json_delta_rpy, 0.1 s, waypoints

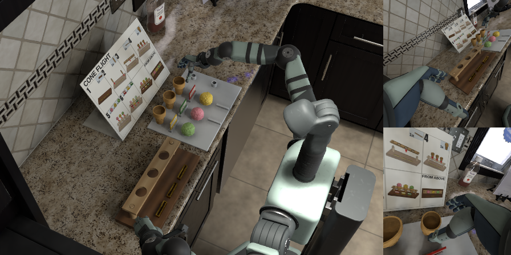R 648 -397 121, 31 32 -90, 73 -69 1, 74, tips 12 -4 105, 18 83 105, 3 83 105, -11 83 102. L 382 331 258, -14 -39 -91, -94 33 0, 81, tips 13 10 103, 18 -89 104, 3 -90 105, -11 -90 102. Base. Camera 64 819 1506, 25 -56 -79, -90 -43 2

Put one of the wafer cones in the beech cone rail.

{"right": {"position": {"x": 0.6, "y": 1.1, "z": -4.7}, "grip": 0.86, "thumb": {"thumb_x": 0.0, "thumb_y": 5.0, "thumb_z": 1.0}, "index": {"index_x": 0.0, "index_y": -2.0, "index_z": 1.0}, "middle": {"middle_x": 0.0, "middle_y": -0.2, "middle_z": 0.0}, "ring": {"ring_x": 0.1, "ring_y": -0.2, "ring_z": 0.0}}, "left": {"position": {"x": -0.1, "y": -0.2, "z": 0.1}}, "base": {"forward": -0.3, "left": -0.1, "turn_left": 0.0}}
